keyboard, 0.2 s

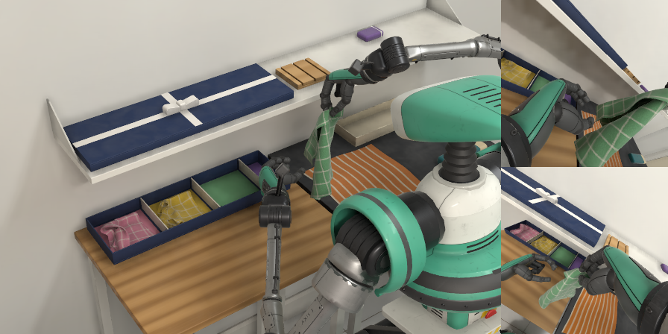R 194 982 1520, -22 97 -10, -65 -7 76, 0, tips 16 43 122, 23 56 125, 5 55 124, -10 43 56, -22 42 51. L 105 1126 1490, 65 20 73, 75 -1 -66, 32, tips 15 -24 125, 23 -71 125, 6 -70 126, -10 -41 66, -21 -39 59. Base. Camera 2119, 0 60 80, 100 0 0

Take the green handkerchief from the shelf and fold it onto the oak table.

L> d14 f5 w12 i1 x1
